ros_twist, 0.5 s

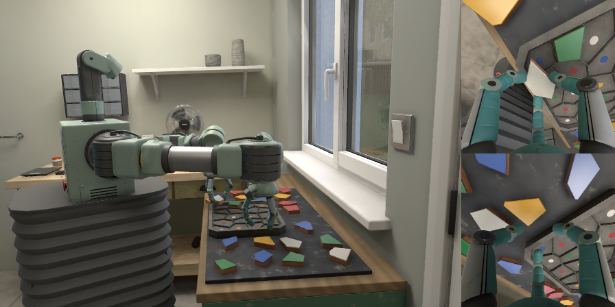R 470 -237 72, 0 0 -100, 4 100 0, 56, tips 0 -36 147, 31 18 147, -31 18 147. L 453 68 77, 0 0 -100, 94 -35 0, 42, tips 0 29 146, 25 -14 146, -26 -15 146. Base. Camera -81 -1079 456, 46 87 -16, 88 -47 -4

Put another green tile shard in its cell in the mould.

right_twist: {linear: {x: -0.015, y: -0.193, z: -0.003}, angular: {x: 0.02, y: 0.00, z: -0.34}}
right_gripper: {position: 0.056}
right_thumb: {thumb_x: 0.000, thumb_y: 0.000, thumb_z: 0.000}
right_index: {index_x: 0.000, index_y: 0.000, index_z: 0.000}
right_middle: {middle_x: 0.000, middle_y: 0.000, middle_z: 0.000}
left_twist: {linear: {x: -0.089, y: -0.215, z: -0.002}, angular: {x: 0.01, y: -0.01, z: 0.66}}
left_gripper: {position: 0.027}
left_thumb: {thumb_x: 0.000, thumb_y: 0.000, thumb_z: 0.000}
left_index: {index_x: 0.000, index_y: 0.000, index_z: 0.000}
left_middle: {middle_x: 0.000, middle_y: 0.000, middle_z: 0.000}
cmd_vel: {linear: {x: 0.000, y: 0.000}, angular: {z: 0.000}}
